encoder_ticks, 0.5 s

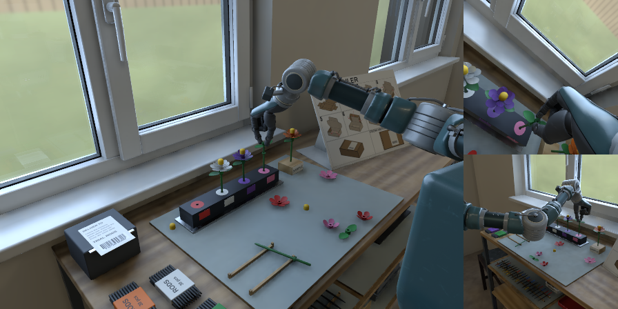R joints 78 28 -61 69 60 -73 17, 720 -100 953, -2 -1 -100, 95 32 -2, 1, tips 16 35 124, 16 58 126, 6 44 68, -10 42 60, -22 40 54. Torso joints 619. Base. Camera -43 375 1329, 82 -40 -42, -45 -89 -3
2936,2363,1349,2835,2732,1221,2246,1,16,35,124,16,58,126,6,44,68,-10,42,60,-22,40,54,619,0,0,2048

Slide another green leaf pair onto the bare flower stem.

2911,2367,1346,2840,2719,1242,2249,0,16,40,123,17,53,124,6,44,68,-11,42,60,-21,40,54,619,0,0,2048
